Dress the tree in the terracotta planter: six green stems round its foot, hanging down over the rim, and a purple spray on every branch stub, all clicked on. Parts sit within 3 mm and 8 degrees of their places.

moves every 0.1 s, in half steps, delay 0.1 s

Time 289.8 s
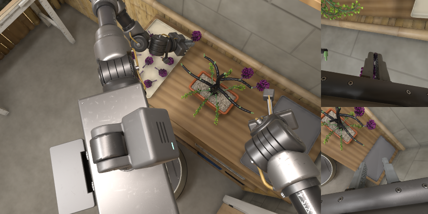C574 R578675292538584540586452518036e567596209 L533748403576552537451510586007e440675415

L582428442514504467500
L581434435513502466500
L575446427511502467500
L561464423513500468500
L543480427511500473500e532630413
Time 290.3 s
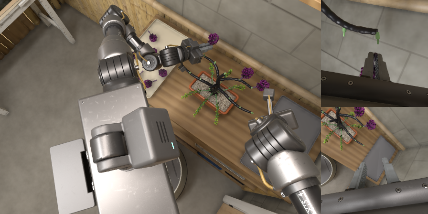C574 R579675292538584539586452518036e567596209 L551733388588527540455514588007e444705405

L527496436511500475500
L513506447509500482500e505572431
L506514461507500486500e490558438
L502512477e488534461
hold
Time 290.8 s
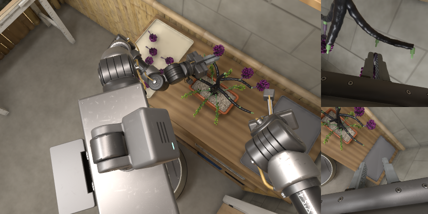C574 R579675292538584540586452518036e567596209 L556733375590510542457514589007e448729387

hold
hold
hold
L500504500
L502510499
L502514499
